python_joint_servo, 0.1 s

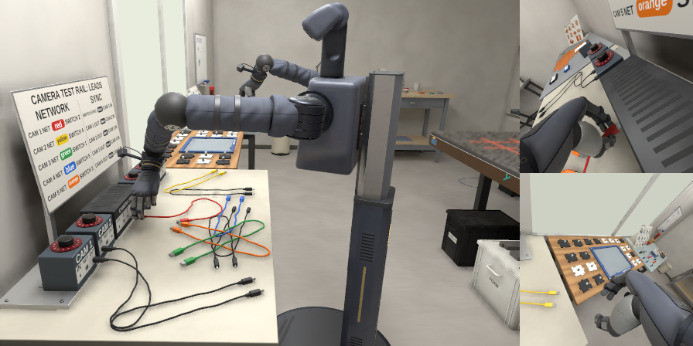R joints 100 72 -78 119 -114 97 -102, 497 -359 299, 4 6 -100, 82 -58 0, 33, tips 15 22 125, 24 71 125, 6 71 125, -10 40 66, -21 39 60. L joints 96 31 -125 81 -96 94 -17, 553 312 50, 7 5 -100, 37 -93 -2, 10, tips 16 -34 124, 23 -60 126, 6 -59 125, -10 -43 56, -22 -42 51. Torso joints 676. Base. Camera -194 1179 544, 35 -88 -31, -93 -38 1
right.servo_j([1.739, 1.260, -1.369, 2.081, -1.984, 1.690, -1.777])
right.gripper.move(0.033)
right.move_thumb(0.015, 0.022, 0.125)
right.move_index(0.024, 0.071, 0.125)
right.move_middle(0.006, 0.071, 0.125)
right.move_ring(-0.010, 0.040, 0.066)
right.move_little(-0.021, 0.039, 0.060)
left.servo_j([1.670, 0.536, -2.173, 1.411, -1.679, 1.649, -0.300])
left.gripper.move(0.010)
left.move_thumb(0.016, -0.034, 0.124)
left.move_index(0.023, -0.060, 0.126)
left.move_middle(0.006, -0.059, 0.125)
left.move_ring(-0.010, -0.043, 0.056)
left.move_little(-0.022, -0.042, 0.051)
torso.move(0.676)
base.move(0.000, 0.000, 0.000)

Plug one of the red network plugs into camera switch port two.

right.move_index(0.024, 0.070, 0.125)
right.move_ring(-0.010, 0.040, 0.067)
left.servo_j([1.663, 0.527, -2.172, 1.376, -1.683, 1.643, -0.325])
left.gripper.move(0.000)
left.move_thumb(0.016, -0.047, 0.120)
left.move_index(0.022, -0.052, 0.123)
left.move_middle(0.006, -0.054, 0.123)
left.move_ring(-0.011, -0.042, 0.056)
left.move_little(-0.021, -0.041, 0.051)
